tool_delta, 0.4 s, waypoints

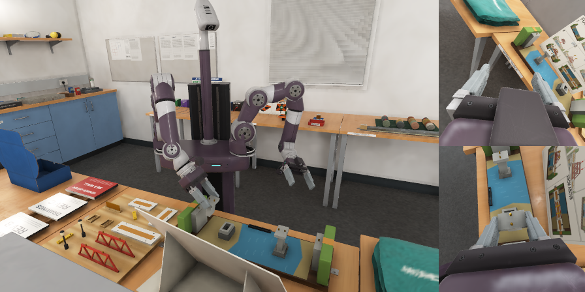R -49 505 813, 60 74 -30, -45 0 -89, 55. L 328 544 983, 9 41 -91, -90 -36 -25, 94. Base. Camera 651, -1 35 94, 100 3 0

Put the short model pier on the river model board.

R511485553500517501488 L500500500500500500500 B500500500
